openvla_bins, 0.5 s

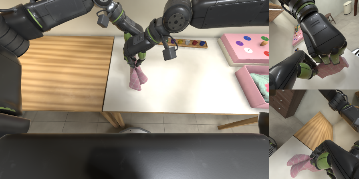R 0 -103 445, 0 37 93, -100 -2 1, 0, tips 13 37 125, 21 52 126, 3 52 126, -13 47 122, -27 49 109. L -3 -177 491, -1 51 86, -100 -1 0, 0, tips 14 -38 125, 20 -51 126, 4 -48 126, -12 -47 122, -28 -49 109. Base. Head 0 62. Camera 568, 0 -47 -88

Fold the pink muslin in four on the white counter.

128 126 117 128 128 128 0 128 128 128 128 128 128 128 128 128 128 128 128 128 128 128 128 126 117 128 128 128 0 128 128 128 128 128 128 128 128 128 128 128 128 128 128 128 128 128 128 128 128
